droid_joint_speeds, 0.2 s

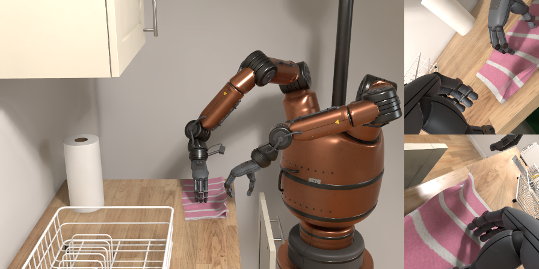R joints -24 75 -54 87 -78 -53 57, 576 -123 928, 0 2 -100, 67 74 1, 60, tips 12 3 104, 18 76 105, 3 76 105, -10 76 102. L joints 32 68 54 90 -88 32 13, 592 56 1003, 4 -3 -100, -73 68 -5, 39, tips 12 -13 104, 18 -66 105, 3 -65 105, -10 -66 102. Torso joints 239. Camera 1668 1024 1694, -65 -68 -33, -72 69 -1

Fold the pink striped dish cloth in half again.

[0.03, 0.05, 0.02, -0.02, 0.05, 0.01, -0.04, 0.26, 0.000, 0.000, 0.000, 0.000, 0.000, 0.000, 0.000, 0.000, 0.000, 0.000, 0.000, 0.000, 0.00, 0.00, 0.00, 0.00, 0.00, 0.00, 0.01, 0.51, 0.000, 0.000, 0.000, 0.000, 0.000, 0.000, 0.000, 0.000, 0.000, 0.000, 0.000, 0.000, 0.000]
